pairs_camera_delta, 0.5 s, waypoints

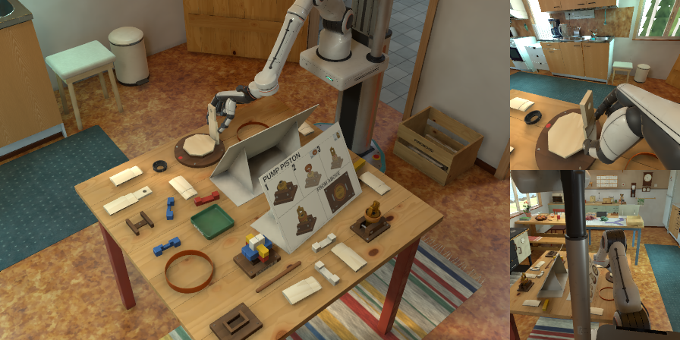R -165 -187 2220, -44 86 27, -64 -51 58, 32, tips 20 30 176, 21 103 177, 9 64 89, -14 61 79, -31 60 72. Base. Camera 1464, 0 -74 -68

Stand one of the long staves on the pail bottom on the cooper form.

position x=+0 y=+2 z=+1 rotation rx=+0.0 ry=+0.0 rz=+0.0 grip=-15 thumb thumb_x=+2 thumb_y=+31 thumb_z=-8 index index_x=+5 index_y=-30 index_z=-8 middle middle_x=+0 middle_y=+0 middle_z=+0 ring ring_x=+0 ring_y=+0 ring_z=+0 little little_x=+1 little_y=+0 little_z=+0 | base forward=+0 left=+0 turn_left=+0.0
